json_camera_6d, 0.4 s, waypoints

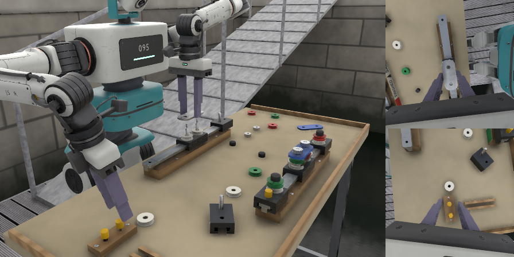R -153 162 702, 21 85 48, 64 25 -73, 50. L -7 -52 1063, 1 94 34, -81 -19 55, 42. Base. Camera 463, -1 -94 -34
{"right": {"position": [-0.153, 0.162, 0.702], "rotation": [0.740, -0.464, 0.487, 0.638, 0.254, -0.727], "gripper": 0.050}, "left": {"position": [-0.007, -0.052, 1.063], "rotation": [-0.580, 0.286, -0.762, -0.814, -0.188, 0.549], "gripper": 0.042}, "base": [0.000, 0.000, 0.000]}

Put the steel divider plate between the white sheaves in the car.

{"right": {"position": [-0.152, 0.188, 0.711], "rotation": [0.743, -0.458, 0.488, 0.637, 0.259, -0.726], "gripper": 0.034}, "left": {"position": [-0.003, -0.038, 1.074], "rotation": [-0.577, 0.292, -0.763, -0.816, -0.187, 0.546], "gripper": 0.032}, "base": [0.000, 0.000, 0.000]}
